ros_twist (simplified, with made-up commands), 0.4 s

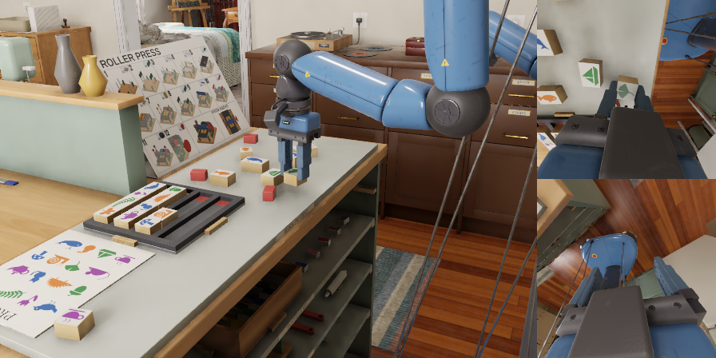R 314 -216 106, 0 0 -100, 0 -100 0, 94. L 329 285 60, 0 0 -100, -97 -24 0, 33. Base. Camera -480 929 456, 76 -54 -37, -59 -81 -3

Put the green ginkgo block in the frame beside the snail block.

right_twist: {linear: {x: 0.000, y: 0.000, z: 0.000}, angular: {x: 0.00, y: 0.00, z: 0.00}}
right_gripper: {position: 0.094}
left_twist: {linear: {x: 0.032, y: 0.192, z: 0.041}, angular: {x: 0.01, y: -0.01, z: 0.16}}
left_gripper: {position: 0.024}
cmd_vel: {linear: {x: 0.000, y: 0.000}, angular: {z: 0.000}}
